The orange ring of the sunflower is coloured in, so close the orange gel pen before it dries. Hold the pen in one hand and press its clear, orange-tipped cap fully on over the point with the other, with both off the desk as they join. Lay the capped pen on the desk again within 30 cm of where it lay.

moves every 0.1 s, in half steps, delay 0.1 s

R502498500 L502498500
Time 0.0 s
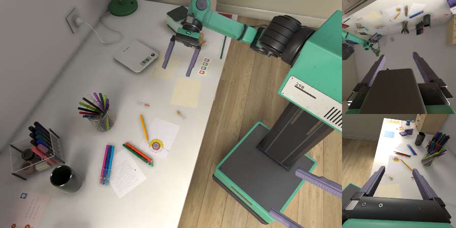C559 R494655389463550422409497541080e581656426 L544607276431534564433504426080e635636253

R497500496502502500500 L500500502498500502500
R487504488502506498491 L497504506496502503493
R471510474507512495500 L493512509491504505500
R453516458511520489490 L486520514487506508484
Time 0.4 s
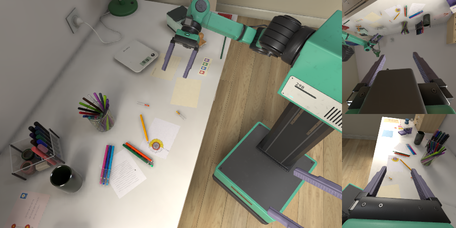C559 R492655387461552424410497544071e580656426 L543608277431535564432502426080e635636253

R437522440516532486500 L477530519480510514500
R422530426518540486488 L473540525474512519488
R419536418520546484500e411478519 L468550528467514522500
R422538414522552485487e382468512 L464558530463518526487
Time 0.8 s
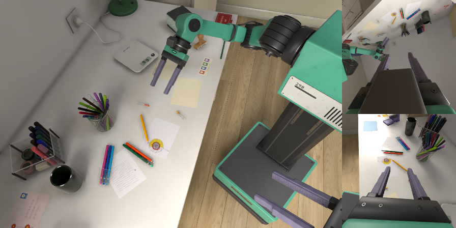C559 R477662373451565442423499564049e571654429 L537616281432538563428482433052e632638254

R432536417522556489500e365456498 L464562530460520527500
R443534421521554493500e356444478 L469560526460520527500
R457526436517548496486e367432468 L475550521467518522489
R474516463512534499500e404430474 L486534514478514515500
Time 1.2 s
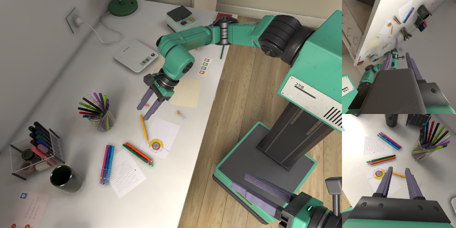C559 R463671354441577475453493588024e542645428 L529629287434544561426450455029e629643257

R489512476508524501500e434438478 L495522509485510510500
R494510481506520501500e447450473 L497518510487508508500
R492510481506518501500e454462468 L495518507487506508500
R488510486506518501500e465494459 L493520505487506508500
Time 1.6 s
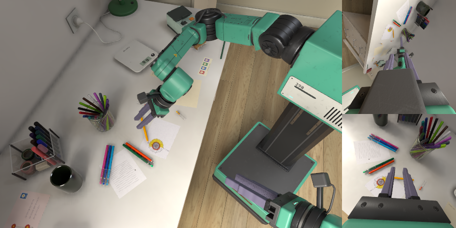C559 R460674348438578492471487595022e525631422 L527634289435546560427440467028e627645259

R490514485506522499500e477544443 L493522507485508510500
R494528465512536499500e476584398 L489534511478514515500
R496538447518548502500e469576359 L486546512469520520500
R506536438519552506500e465528357 L487548508470520518500
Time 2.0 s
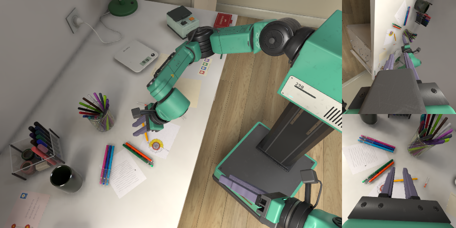C559 R457679343438578512493479598022e519639408 L524641291435549559432429483028e626647260

R515530447519548510500e469488375 L493538507476516515500
R514518469513534510500e481478411 L499524506484510512500
R512510485507520507500e490484446 L501512506491506507500
R509504495504510502500 L501504504496504503500
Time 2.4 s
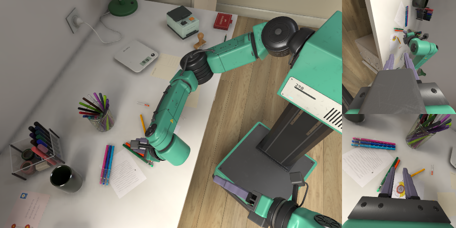C559 R459685333442571540524468592022e513640382 L522649292436551557439421502028e625649262

hold
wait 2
L502498502
hold
L504498502
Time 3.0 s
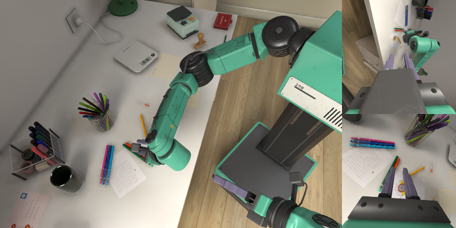C559 R460686333443570542527467591022e513639378 L522649293436551558439421504028e625649262

R504496502 L504496502
hold
hold
hold
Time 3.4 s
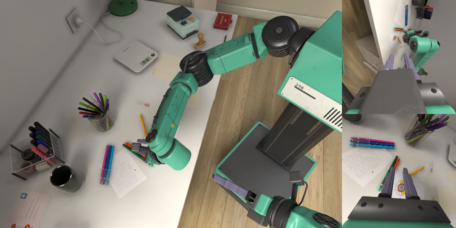C559 R460686333443570542527468591022e513639379 L522649293436551558439421504028e625649262

R502512502e500498500
R503526504e498494500
R503530504e498494498
R504530500e499496494
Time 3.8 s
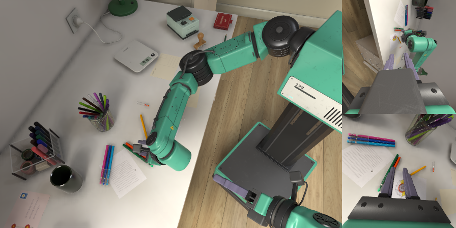C559 R460689334443570542527467591022e512638379 L522649293436551558439421504028e625649262

R504522499e499496494
R502512500e499496496
R502506502
hold
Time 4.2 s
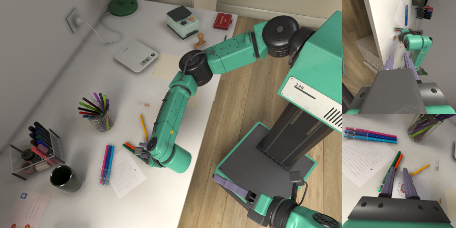C559 R460694334443570542527468591022e512637378 L522649293436551558439421504028e625649262

hold
R499500496
R495498491500500500500e498492486
R493500489496506503500e498488486
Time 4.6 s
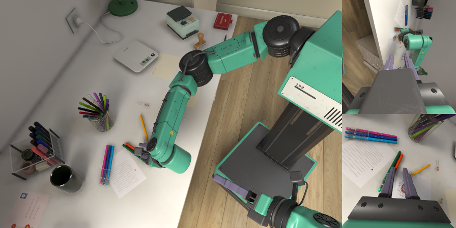C559 R460694333443570542527468591022e512637377 L522649293436551558439421504028e625649262

R497502490487514508500e498490484
R505506493478526517500e497488488
R512510497471536523500e495486489
R514510500471536523500e495486489
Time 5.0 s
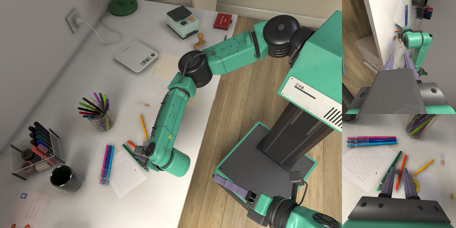C559 R460695331442570542543482589022e511635374 L522649293436551558439421504028e625649262

R510508499476530517478e497488492
R506502499485518510500
R504500500
L502500502
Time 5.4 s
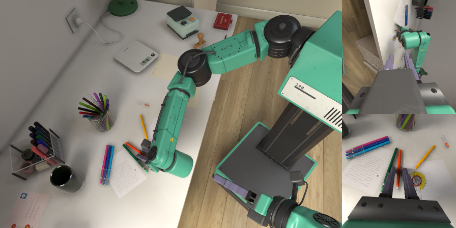C559 R461697331442570542559500581008e511632373 L522649293436551558439421504028e625649262

hold
hold
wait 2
R500488500e496488498
R502472500500496500500e493478507
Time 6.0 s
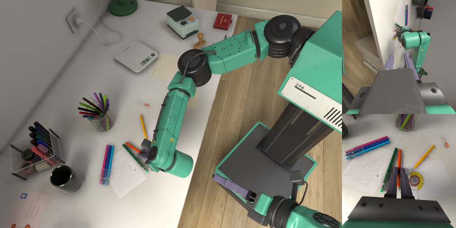C559 R461697331442570542559500581008e511632373 L522649293436551558439421504028e625649262

R509452505500480500500e489472537
R521444511502460500500e490468567
R529456514502444500500
R532474516504434499500
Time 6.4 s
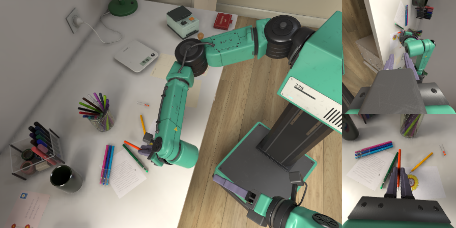C559 R463688331436570532546501589008e508626382 L522649293437551558439421504028e625649262

R535482512504430499500
R535484508502430500500
R537484507502430500500
R540484505502430500500
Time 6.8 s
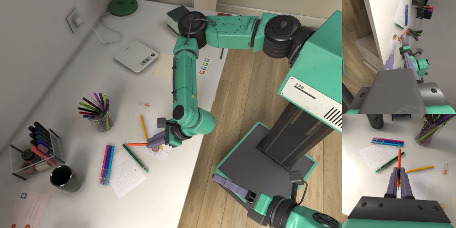C559 R470684334428570498496499600008e512620404 L522649293437551558439421504028e625649262

R540482501502428500500 L497502506
R539482497502428498500 L488510513
R539480491502428498500 L477520523
R542480487500428498500 L466530534
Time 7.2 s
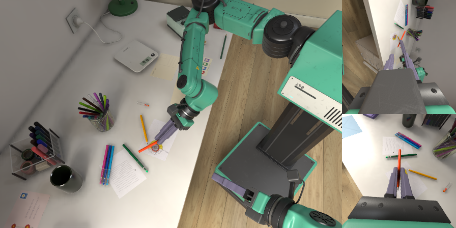C559 R479680335439570464446497584008e523613424 L521650295437551558439421504028e624649263

R540478483500434500500 L457536541
R535476480500440502500 L454538545
R536476472500442500500 L456538543
R539472462498440500500 L459536539498498500500
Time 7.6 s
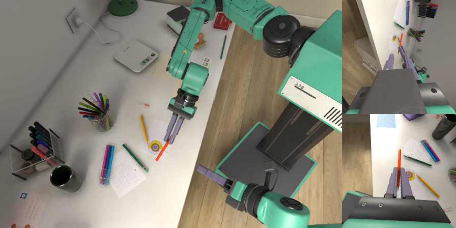C559 R488676331464571440412496548008e531608431 L511658303437551558439421504028e617651267

R537476460498446502500 L468528530
R528482467498462502500 L479518522
R519488478500478500500 L491510511
hold
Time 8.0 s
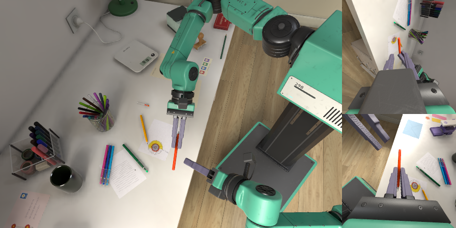C559 R495671324488571431401496513008e529609430 L503665310437552557439421504028e611652272

hold
R504498500
hold
L502498500
hold
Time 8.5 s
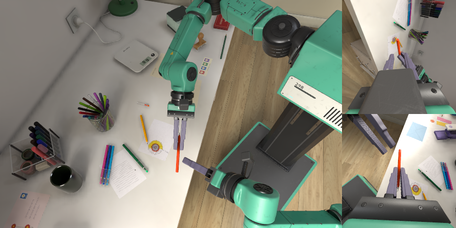C559 R496671323491571430401496509008e529610429 L503665310436552557439421504028e611652272

L502498498
hold
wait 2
R502498498 L498502504
L493508511
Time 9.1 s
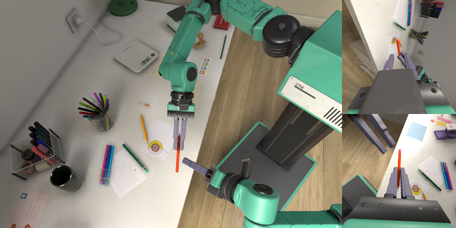C559 R496671323491571430401496509008e529610429 L503665310436552557439421504028e611652272

L481516520500498500500
L475522527
L472524529
L475522527
